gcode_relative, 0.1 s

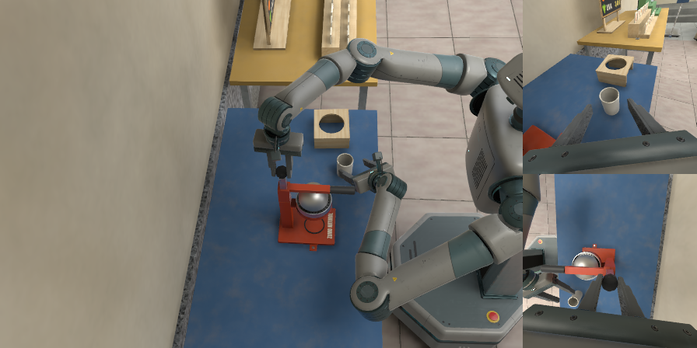R 696 66 335, 1 1 -100, 99 -14 0, 34. L 471 -102 108, 36 -70 -62, -88 -47 0, 82. Base. Camera 579 901 1581, 12 -55 -83, -99 -6 -10

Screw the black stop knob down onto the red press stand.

T1 G91 G1 X-0.2 Y0.9 Z0.0 A0.0 B-0.1 C-11.3 S29.7
